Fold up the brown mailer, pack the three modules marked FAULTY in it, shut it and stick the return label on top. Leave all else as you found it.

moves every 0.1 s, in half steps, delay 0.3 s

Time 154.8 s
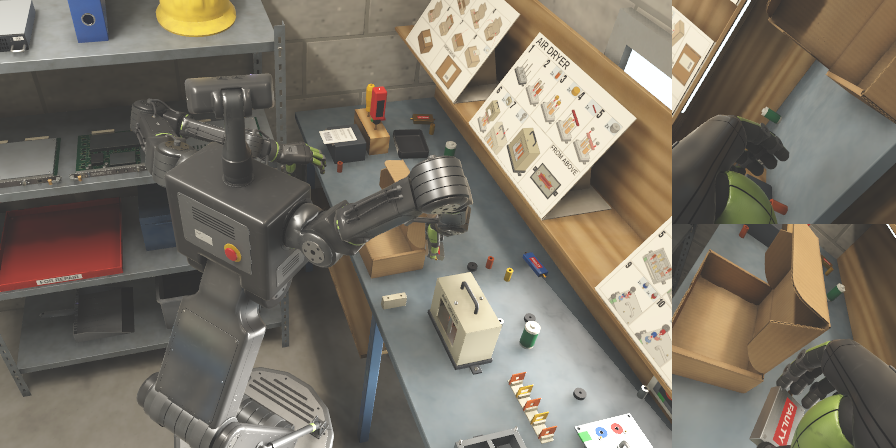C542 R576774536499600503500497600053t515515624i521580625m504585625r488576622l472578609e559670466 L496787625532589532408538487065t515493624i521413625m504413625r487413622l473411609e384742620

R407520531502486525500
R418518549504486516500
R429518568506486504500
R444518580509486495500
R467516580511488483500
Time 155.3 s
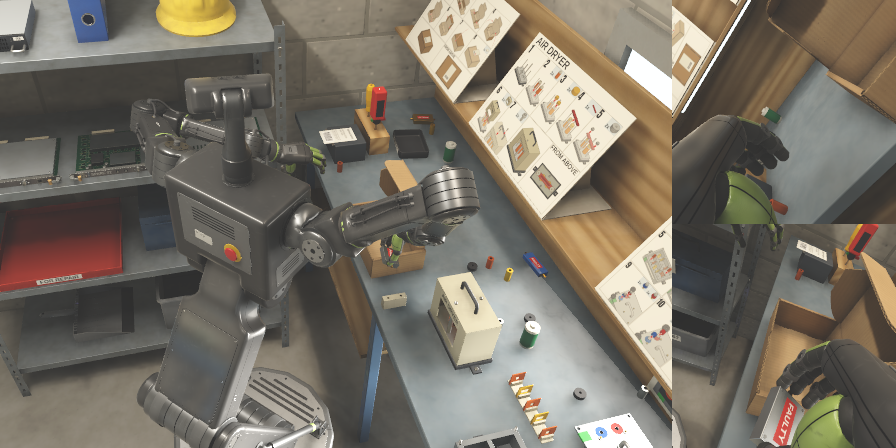C542 R548780537472596501488495599053t515515624i521580625m504585625r488576622l472578609e567676467 L496787625532589532408538487065t515493624i521413625m504413625r487413622l473411609e384742620

R488512572511492473500
R503508556509494467500
R513508542509496465500
R520508531508500463500e500502542
R524506525508500463500e496496542
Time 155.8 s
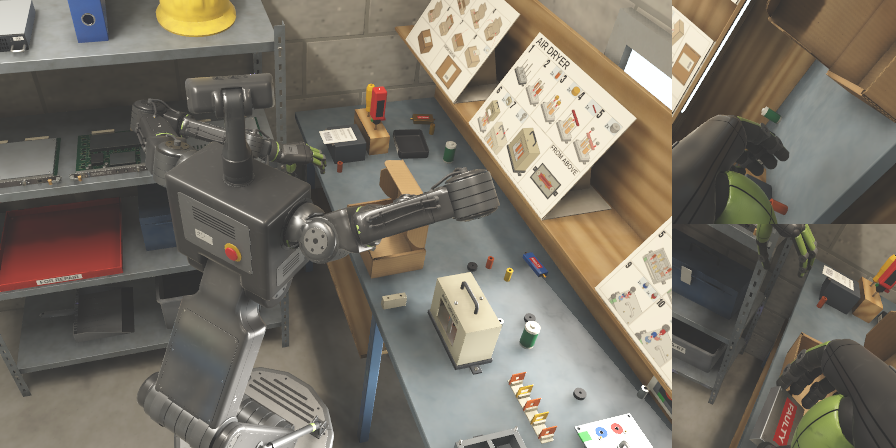C542 R537785557480598504475491596053t515515624i521580625m504585625r488576622l472578609e579689484 L496787625532589532408538487065t515493624i521413625m504413625r487413622l473411609e384742620

R525506521506500464500
R528506518504500464500t501525495m501488497e497502539
R529508515504500464500e502512535
R526506512503502467500e503516533
R515502505501500480500e502512518
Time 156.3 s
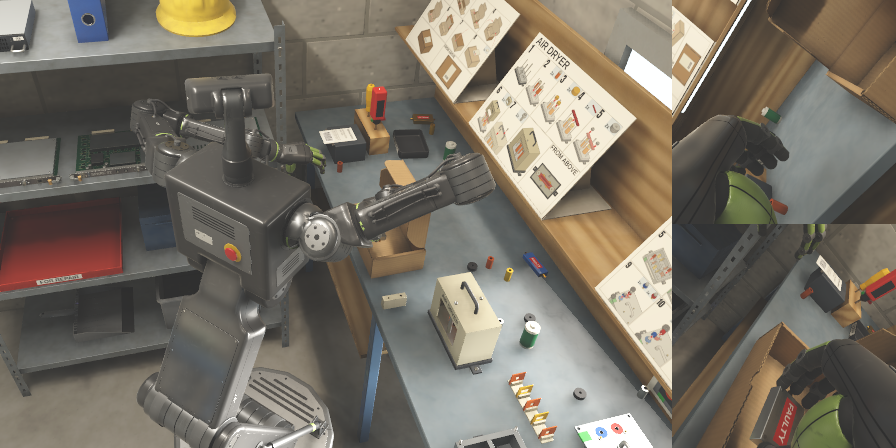C542 R543788566514599509471495596053t515515624i521580625m504585625r488576622l472578609e579688497 L496787625532589532408538487065t515493624i521413625m504413625r487413622l473411609e384742620

R504500501502500493500
hold
R499498496500500500500
R499504498499500503500
R504534501496498512500
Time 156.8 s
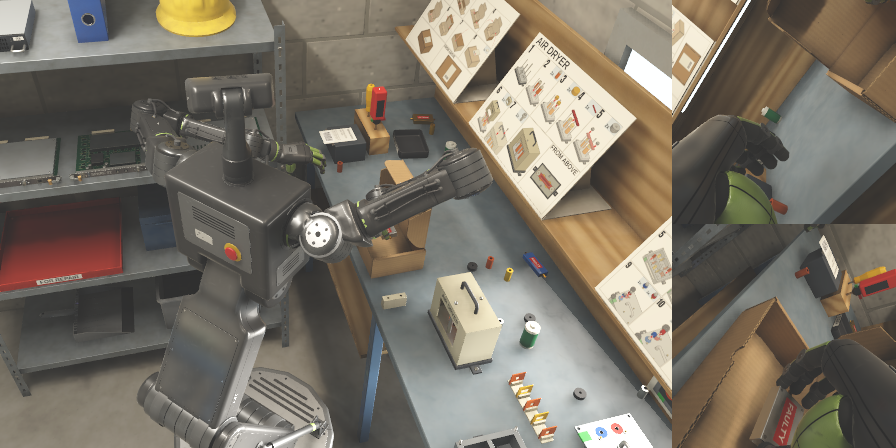C542 R550790569536593511471500596053t515515624i521580625m504585625r488576622l472578609e580691503 L496787625532589532408538487065t515493624i521413625m504413625r487413622l473411609e384742620

R511566502493498522500
R511578500493498522500
R506574498495498517500
R501560497499500509500e515556512
R497542499e506530521
